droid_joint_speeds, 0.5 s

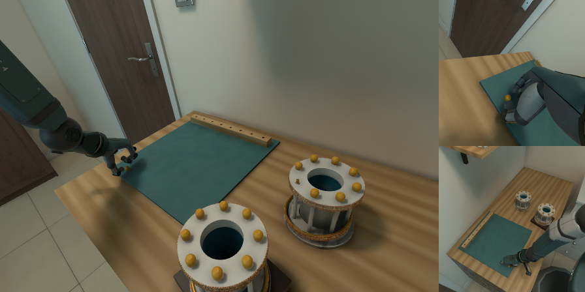R joints -31 36 130 -25 0, 456 259 18, 3 2 -100, 85 52 4, 12, tips 17 27 107, 17 66 108, 6 43 74. Torso joints 619. Base. Camera 403 -362 425, 44 70 -57, 79 -61 -13

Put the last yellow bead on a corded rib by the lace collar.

[0.00, 0.07, -0.02, -0.05, 0.00, 0.98, 0.000, 0.004, 0.000, 0.001, -0.012, 0.001, 0.000, 0.000, 0.000, 0.000, 0.000, 0.000, 0.000]
